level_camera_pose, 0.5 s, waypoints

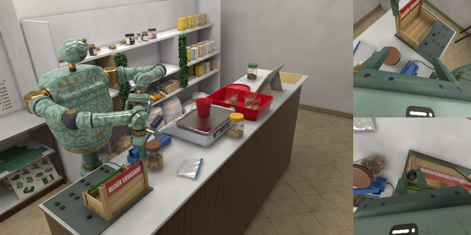R -198 734 1094, 0 100 -1, -13 -1 -99, 22. L -250 635 1333, -14 72 -68, -98 0 19, 110. Base. Camera 942, -2 44 90, 100 5 0
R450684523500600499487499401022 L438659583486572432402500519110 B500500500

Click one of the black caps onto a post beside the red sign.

R450683523500600499487499401038
